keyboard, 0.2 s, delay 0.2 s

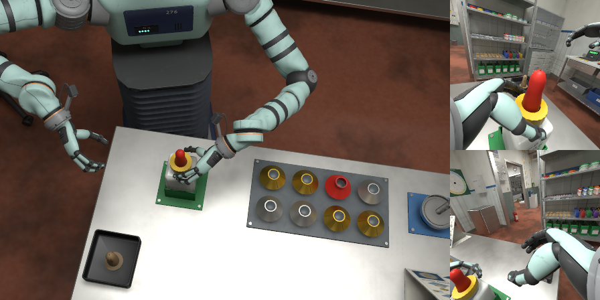R -239 1093 499, 80 60 -4, -5 0 -100, 48, tips 12 9 104, 18 69 105, 3 70 105. L -48 1216 532, -77 59 23, 28 -2 96, 70, tips 12 2 104, 18 -81 105, 3 -80 105. Camera 2186, 5 90 43, 100 -5 0

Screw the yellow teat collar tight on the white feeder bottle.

L> s1 q22 x1 thumb 1 0 0
